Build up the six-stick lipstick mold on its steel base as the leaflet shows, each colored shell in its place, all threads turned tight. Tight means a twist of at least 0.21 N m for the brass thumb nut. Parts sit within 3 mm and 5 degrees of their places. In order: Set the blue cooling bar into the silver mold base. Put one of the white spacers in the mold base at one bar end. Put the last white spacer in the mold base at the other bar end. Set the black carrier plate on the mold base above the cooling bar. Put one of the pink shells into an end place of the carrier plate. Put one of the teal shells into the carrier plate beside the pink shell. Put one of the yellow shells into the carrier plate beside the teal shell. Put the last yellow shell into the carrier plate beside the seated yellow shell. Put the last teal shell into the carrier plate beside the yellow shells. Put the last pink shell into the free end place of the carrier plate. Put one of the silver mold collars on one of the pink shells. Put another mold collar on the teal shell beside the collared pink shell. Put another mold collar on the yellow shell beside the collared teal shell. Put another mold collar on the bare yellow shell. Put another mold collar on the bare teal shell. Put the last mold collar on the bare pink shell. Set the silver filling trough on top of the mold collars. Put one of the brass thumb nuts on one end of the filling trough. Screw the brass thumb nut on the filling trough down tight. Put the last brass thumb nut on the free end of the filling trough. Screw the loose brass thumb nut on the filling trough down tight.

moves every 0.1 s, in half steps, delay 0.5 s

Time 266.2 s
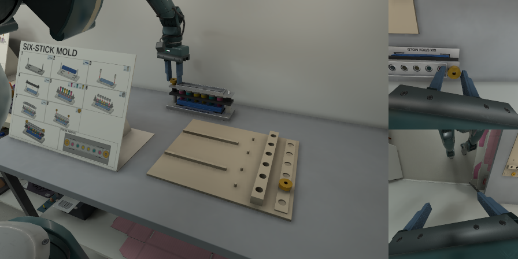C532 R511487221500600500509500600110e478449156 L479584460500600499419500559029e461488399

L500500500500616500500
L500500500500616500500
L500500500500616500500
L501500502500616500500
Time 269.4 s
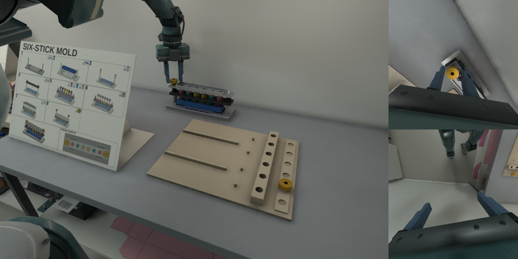C532 R511487221500600500509500600110e478449156 L479584460500600499593500536037e460489399

L502500499500432500500
L500500500500462500500
hold
hold
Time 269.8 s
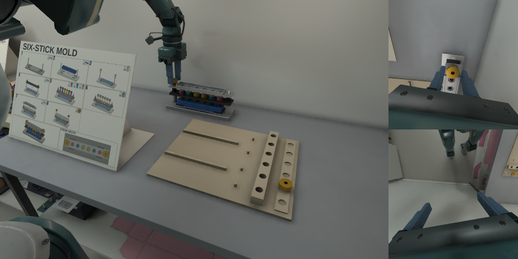C532 R511487221500600500509500600110e478449156 L479584459500600499542501591037e461489399

hold
L500500500500504500480
L500500500500510500500
L500500500500522500500
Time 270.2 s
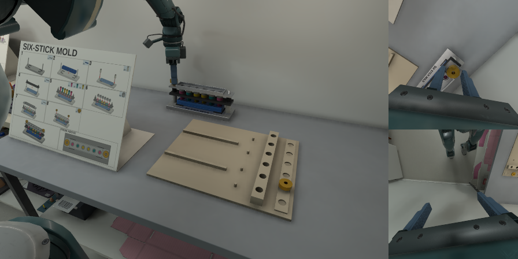C532 R511487221500600500509500600110e478449156 L479584459500600499492501600037e461488399

L500500500500534500500
L500500500500540500500
L500500500500542500500
L500500500500496500500
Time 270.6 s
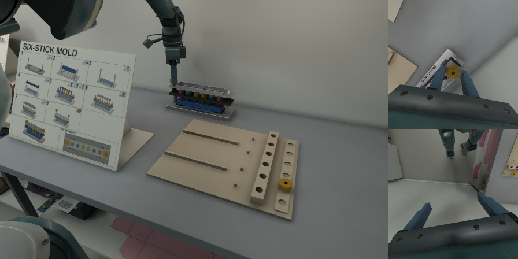C532 R511487221500600500509500600110e478449156 L479584459500600499493501600034e461488399

L500500500500482500500
hold
hold
hold
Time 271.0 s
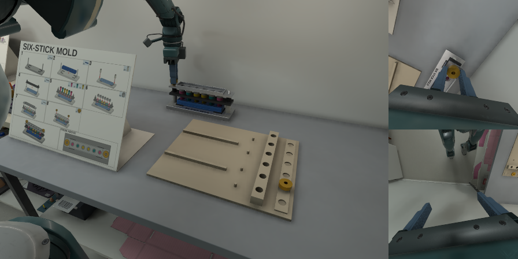C532 R511487221500600500509500600110e478449156 L479584459500600499516501599028e461488399

L500500500500498500514
hold
hold
hold
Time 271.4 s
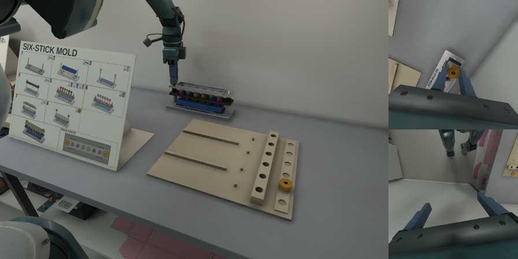C532 R511487221500600500509500600110e478449156 L479584459500600499512501599028e461488399

hold
L500490500
L500480500
L500476500
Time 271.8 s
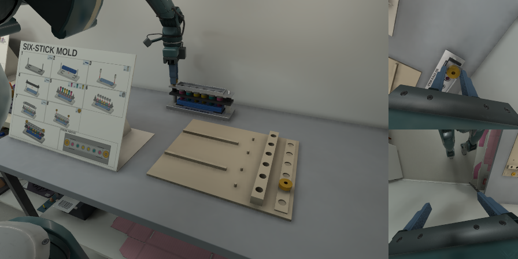C532 R511487221500600500509500600110e478449156 L479584459500600499511501599042e461488399

L500478500
L500486500
hold
hold
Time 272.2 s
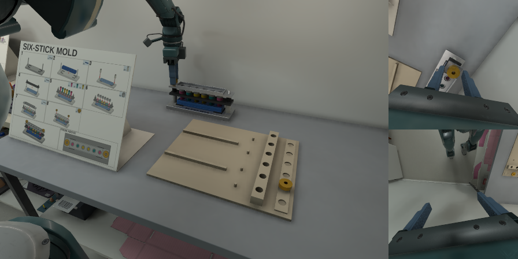C532 R511487221500600500509500600110e478449156 L479583459500600499511501599042e461488399

hold
hold
Le486506503
L498500501
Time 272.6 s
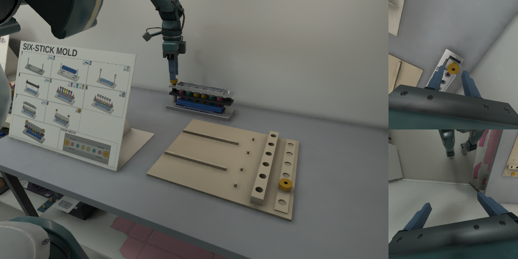C532 R511487221500600500509500600110e478449156 L479579459500600499511501599042e461484398

Le481508503
hold
L500502500e482508500
L497502499e480508501
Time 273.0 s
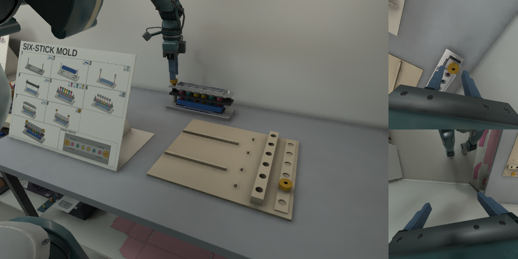C532 R511487221500600500509500600110e478449156 L479579459500600499511501599042e461484398

Le480508501
hold
Le488510502
hold
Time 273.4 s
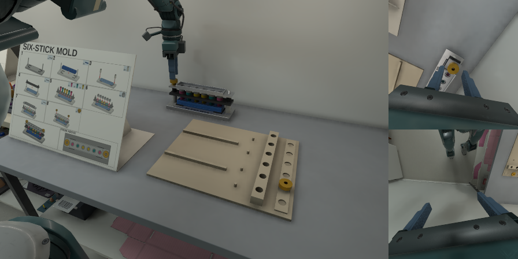C532 R511487221500600500509500600110e478449156 L479579459500600499511501599042e457486399

L500500500e485510501
L497502499e485510501
Le482514500
hold
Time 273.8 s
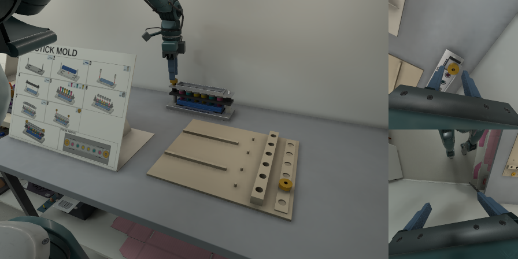C532 R511487221500600500509500600110e478449156 L479579459500600499512501599042e453487399

hold
hold
hold
L507496487500504500500
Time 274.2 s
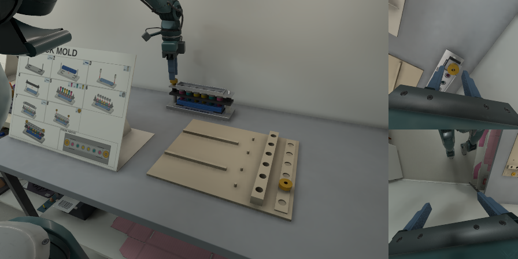C532 R511487221500600500509500600110e478449156 L479579459500600499512501599042e450489399

L516492471500508500500
L527494448500516500500
L537498429500522500500
L545504413500528500500e471474493
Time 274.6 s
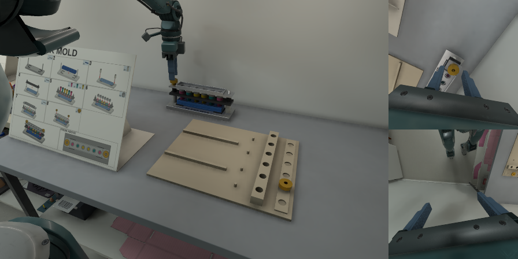C532 R511487221500600500509500600110e478450156 L479579459500600499512500599042e450490399

L551508403498530501500
L552510402497532499500
L552512398497532499500
L551512403500532500500
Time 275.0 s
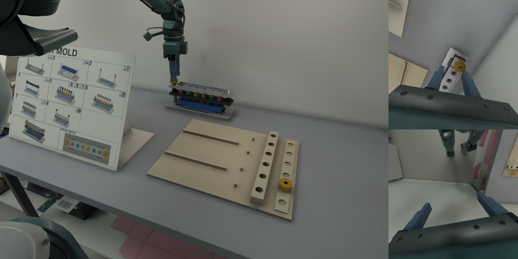C532 R511487221500600500509500600110e478450156 L482578453500600500518500598042e446486399

L553512400500532500500
L555514403500532500500e516512505
L556514405500532500500
L559514406497532499500
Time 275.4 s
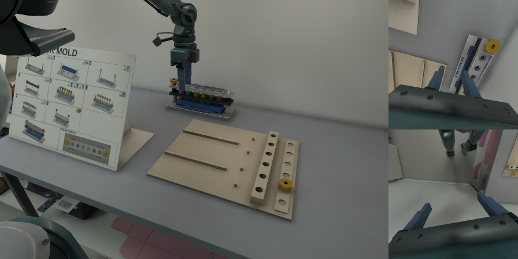C532 R511487221500600500509500600110e478449156 L492579434500600499538501592042e443481397

L560512407498532501500
L563512406500532500500
L564514407500532500500
L567514408500532500500
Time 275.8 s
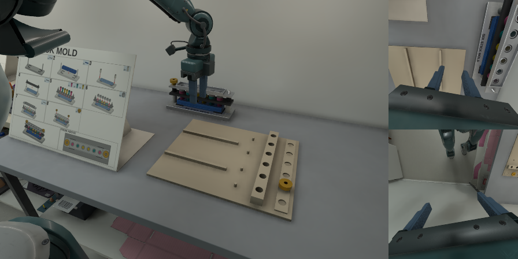C532 R511487221500600500509500600110e478449156 L504582411500600500561500579042e446482398

L568514410500532500500
L568512410500532500500
L568512410499532498500
L568512414499530498500
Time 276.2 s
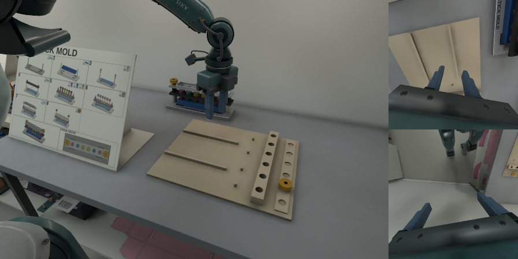C532 R511487221500600500509500600110e478449156 L515584394499600499575501566042e453487399

L567514417500530500500
L562514424500528500500e573546471
L552514432500526500500
L544512445500520500500
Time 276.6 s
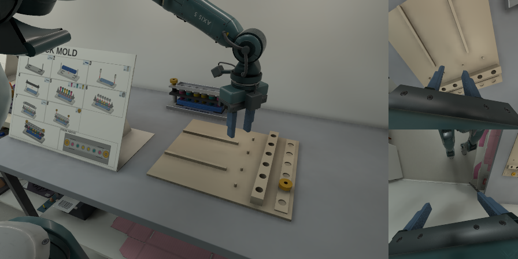C532 R511487221500600500509500600110e478449156 L530587372499600499590501544042e469501398

L534514457500516500500
L524514472500510500500
L515512481500506500500
L507508492
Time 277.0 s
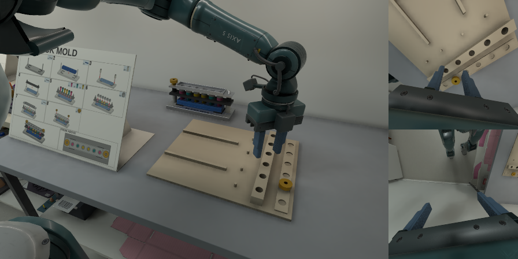C532 R512487221500600500509500600110e478449156 L541590357499600499596501526042e480510394

hold
hold
hold
hold
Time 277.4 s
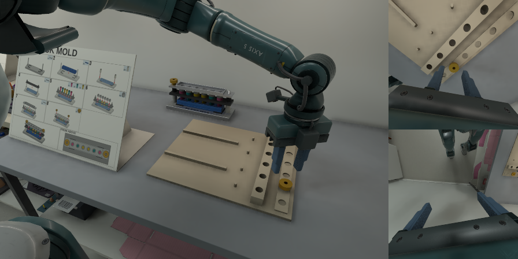C532 R512487221500600500509500600110e478449156 L549593347499600500599501514042e490516388

L497512499
L497526499
L498536501
L500538500
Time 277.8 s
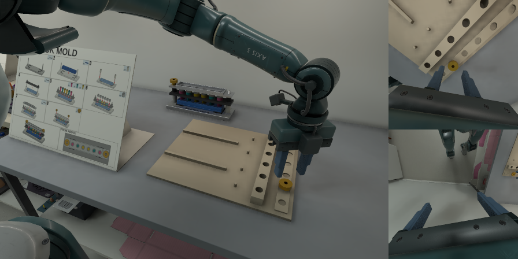C532 R511487221500600500509500600110e478449156 L550594346499600499599501513042e490516387

L500532500
L500522500
L502510499
hold
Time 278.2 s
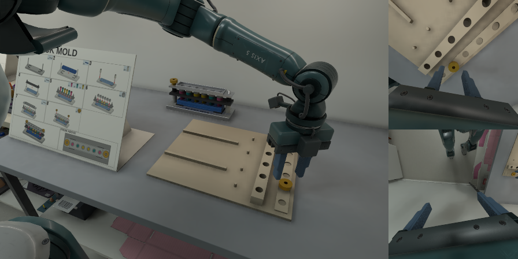C532 R511487221500600500509500600110e478449156 L549596346499600500599501513042e491517387

L500500500
hold
L500500500500500500475
L500500500
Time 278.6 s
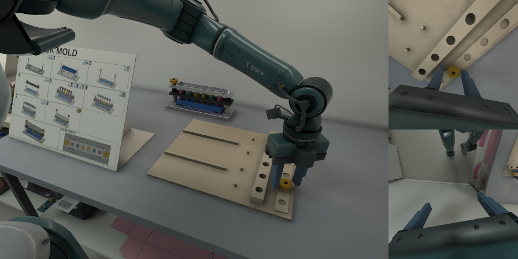C532 R511487221500600500509500600110e478449156 L549603346499600499599501514042e491519386

hold
hold
hold
hold
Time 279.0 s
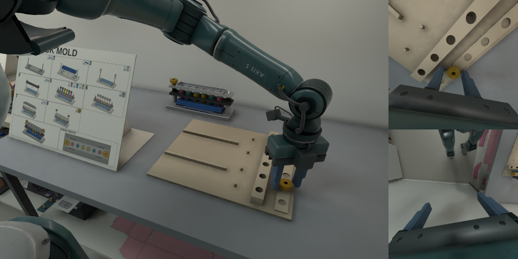C532 R511487221500600500509500600110e478449156 L549603346499600499599501514042e491520385

L500498500
L500486500
L498472505500502500500
L493466526499512498500
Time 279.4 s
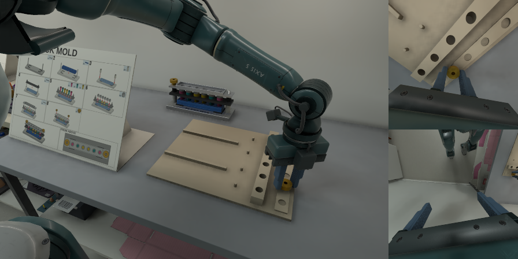C532 R511487221500600500509500600110e478449156 L549603346499600499599501513028e491520385

L488466549499522498500
L484468572500530500500
L480472583500534500500
L478474586500536500500
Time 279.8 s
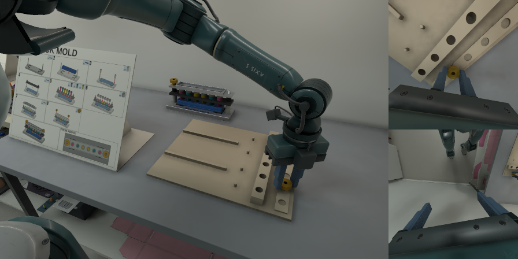C532 R512487221500600500509500600110e478449156 L549601346499600499599501513028e491518386

L478476586500536500500
L478478586501536502500
L477480589501538502500
L476480587500538500500
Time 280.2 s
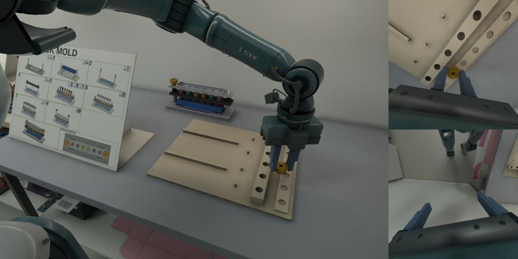C532 R511487221500600500509500600110e478449156 L547595355500600499600500500028e486514390

L478480586500536500500
L478480586500536500500
L478480586502538499500
L478480586502538499500
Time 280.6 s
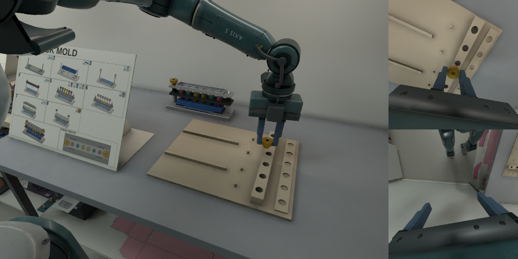C532 R511487221500600500509500600110e478449156 L543590373500600499597500474028e477507395

L479480588500538500500
L478480586500536500500
L477482585500536500500
L479482584502536499500
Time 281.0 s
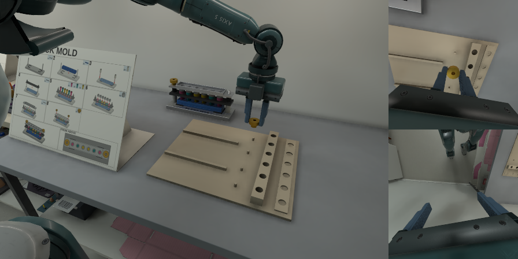C532 R511487221500600500509500600110e478449156 L539586392499600499587500450028e470501398

L479484581500536500500
L482486573500532500500
L484488565501528502500
L489492551503524501500
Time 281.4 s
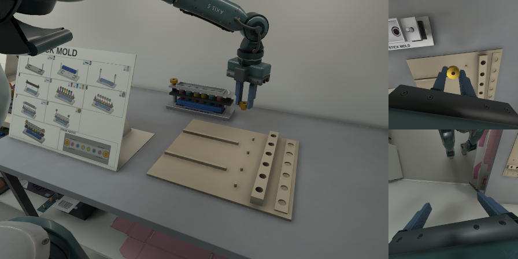C532 R511487221500600500509500600110e478449156 L534582410500600499570499429028e466498399

L490496541502518499500
L493500529500512500500
L494502519500508500500
L498502510
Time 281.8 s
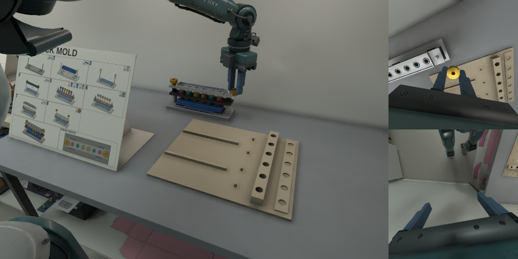C532 R511487221500600500509500600110e478449156 L530579427500600499551499414028e465497399

hold
L500500500
hold
L500500500500502500500
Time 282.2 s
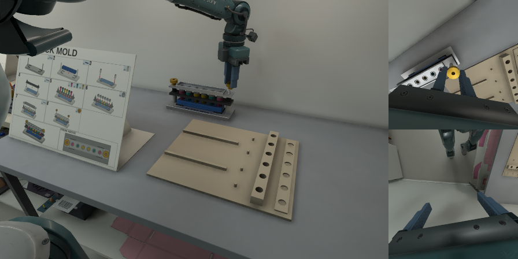C532 R511487221500600500509500600110e478449156 L528578436500600500539500408028e467499398

hold
hold
hold
L500504500
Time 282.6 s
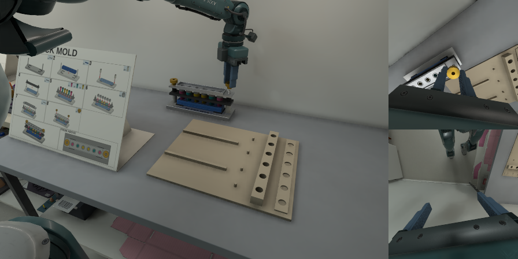C532 R511487221500600500509500600110e478449156 L528578437500600500537500407028e468500398

L500508500
L498510501
L498510501
L500510500
L500512500
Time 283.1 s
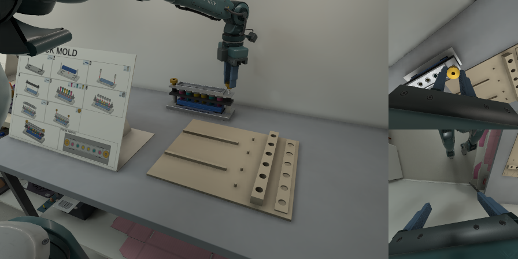C532 R511487221500600500509500600110e478449156 L528578437500600500536500407028e468500398

L500508500
L500504500
hold
hold
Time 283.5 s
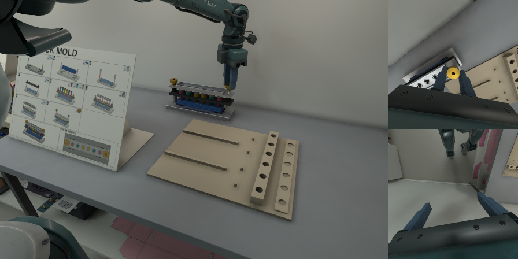C532 R511487221500600500509500600110e478449156 L528581437500600500536500407028e469500398

L500500500500502500500
L500500500500508500500
L500500500500522500500
L500500500500538500500
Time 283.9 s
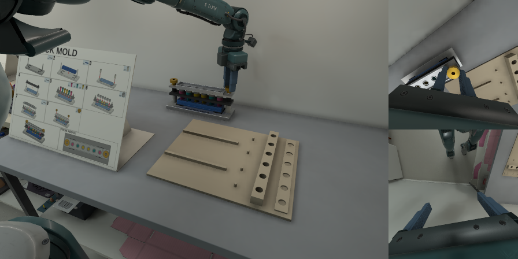C532 R511487221500600500509500600110e478449156 L528582437500600500536500407028e469501398

L500500500500566500500
L500500500500594500500
L500500500500608500500
L500500500500612500500
L500500500500612500500
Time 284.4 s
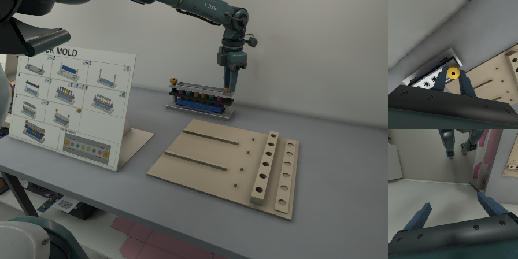C532 R511487221500600500509500600110e478449156 L528582437500600500526500404028e469501398

L500500500500610500500
L500500500500610500500
L500500500500612500500
L500500500500612500500
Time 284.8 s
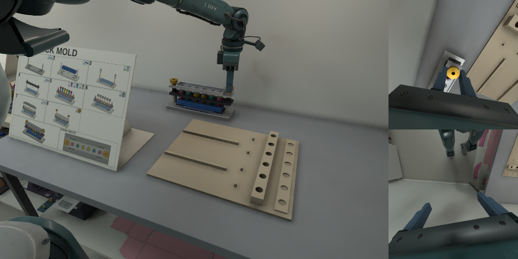C532 R511487221500600500509500600110e478449156 L528582437500600500471500404028e469501398

L499500498500612500500
L499500498500614500500
L499500498500608500500
L499500498500590500500
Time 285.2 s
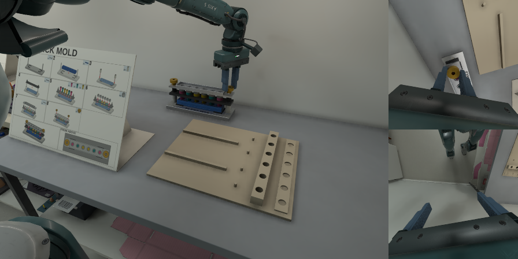C532 R511487221500600500509500600110e478449156 L528582437500600500412500453028e469501398

L497500499500568500500
L497500499500540500500
hold
hold
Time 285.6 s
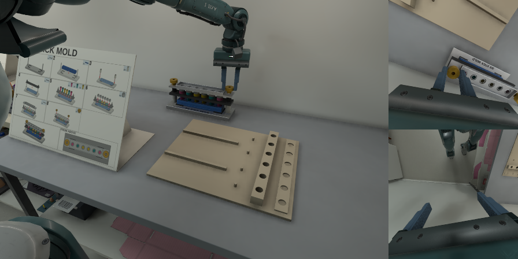C532 R512487221500600500509500600110e478449156 L528582437501600499409501541028e469502398

hold
L497500499500496500510
L497500499500490500509
L498500501500478500500
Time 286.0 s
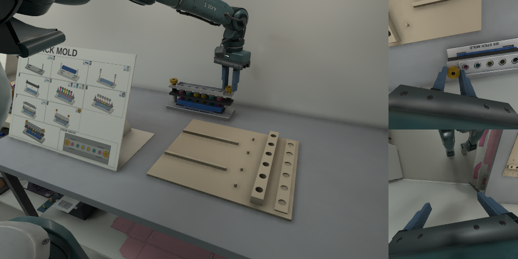C532 R512487221500600500509500600110e478449156 L528582437501600499432501573028e469502398

L500500500500462500500
L502500499500432500500
L500500500500404500500
L500500500500388500500
